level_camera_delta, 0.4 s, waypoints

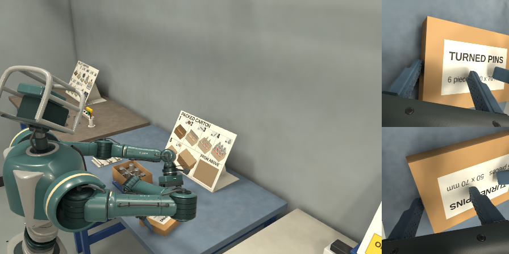R -138 922 1158, 37 91 20, 45 -36 82, 71. L -70 922 1271, 11 85 -51, -64 -33 -69, 70. Base. Camera 958, 0 40 92, 100 -1 0

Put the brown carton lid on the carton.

R503482506501500499499 L495483496499501501499 B500500500
